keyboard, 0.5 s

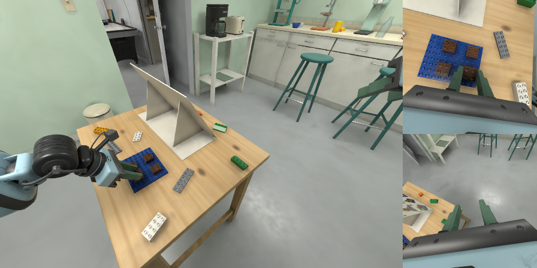R 358 140 277, 17 68 71, 97 0 -23, 42. L -217 420 281, 44 82 36, 63 -1 -77, 30. Base. Camera 479, 0 67 74, 100 0 0

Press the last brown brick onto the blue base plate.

L> a1 f12 e1 x10
